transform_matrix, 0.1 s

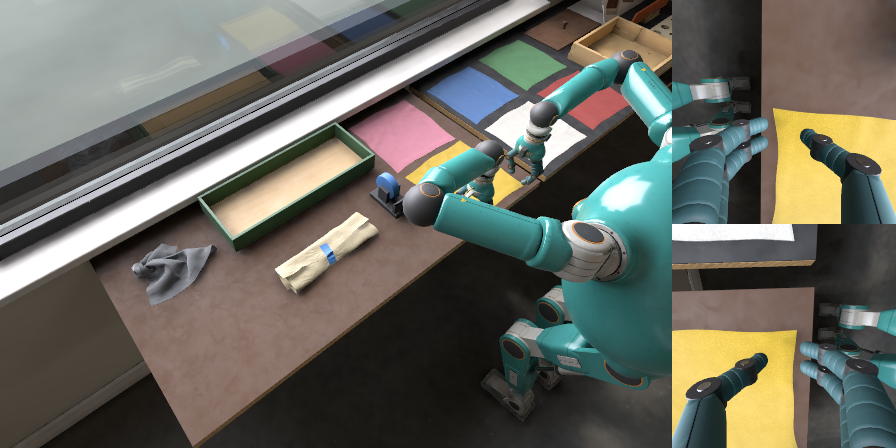R 401 -117 51, -2 0 -100, -100 -1 2, 35, tips 0 -27 145, 12 26 147, -12 26 147. L 397 115 50, -3 -1 -100, 100 0 -3, 35, tips 0 27 146, 12 -26 147, -12 -25 147. Base. Camera -14 943 1119, 48 -37 -80, -63 -77 -2
right matrix: 0.007 -1.000 -0.018 0.401 -1.000 -0.007 0.000 -0.117 0.000 0.018 -1.000 0.051; gripper: 0.035; thumb: 0.000 -0.027 0.145; index: 0.012 0.026 0.147; middle: -0.012 0.026 0.147
left matrix: -0.002 1.000 -0.028 0.397 1.000 0.002 -0.009 0.115 -0.009 -0.028 -1.000 0.050; gripper: 0.035; thumb: 0.000 0.027 0.146; index: 0.012 -0.026 0.147; middle: -0.012 -0.025 0.147
base: 0.000 0.000 0.000

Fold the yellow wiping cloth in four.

right matrix: 0.006 -1.000 -0.015 0.402 -1.000 -0.006 0.000 -0.117 0.000 0.015 -1.000 0.036; thumb: 0.000 -0.026 0.145
left matrix: -0.004 1.000 -0.030 0.398 1.000 0.004 -0.008 0.115 -0.008 -0.030 -1.000 0.035; thumb: 0.000 0.026 0.146; index: 0.012 -0.025 0.147
